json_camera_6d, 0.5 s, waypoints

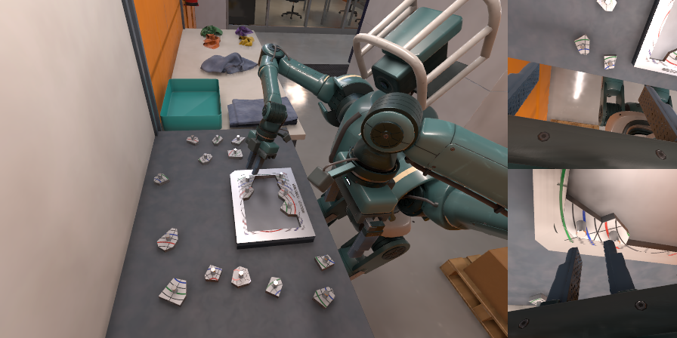R -5 -3 873, -33 81 48, 58 57 -58, 26. L 160 95 458, -6 73 68, -13 -68 72, 110. Base. Camera 693, 6 -74 -68
{"right": {"position": [-0.005, -0.003, 0.873], "rotation": [0.744, -0.089, 0.662, 0.582, 0.573, -0.577], "gripper": 0.026}, "left": {"position": [0.160, 0.095, 0.458], "rotation": [-0.990, 0.043, -0.137, -0.130, -0.678, 0.724], "gripper": 0.110}, "base": [0.000, 0.000, 0.000]}

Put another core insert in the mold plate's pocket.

{"right": {"position": [0.049, -0.120, 1.018], "rotation": [0.841, -0.384, 0.381, 0.541, 0.587, -0.602], "gripper": 0.026}, "left": {"position": [0.160, 0.094, 0.458], "rotation": [-0.990, 0.043, -0.137, -0.129, -0.677, 0.724], "gripper": 0.110}, "base": [0.000, 0.000, 0.000]}
